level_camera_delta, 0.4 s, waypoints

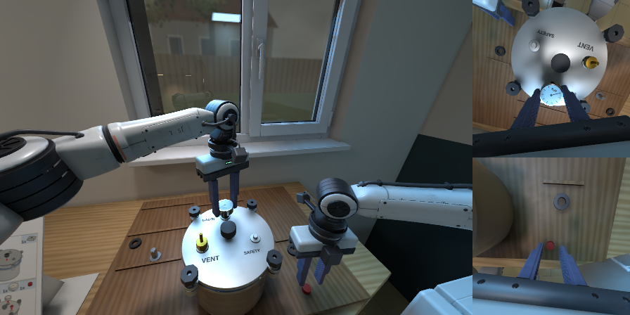R 191 453 247, 0 100 0, 100 0 8, 38. L -32 315 356, 0 100 0, -81 0 -58, 49. Base. Camera 514, 0 41 91, 100 0 0

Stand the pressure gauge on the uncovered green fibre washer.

R500500500 L500501501500595500490 B500500500
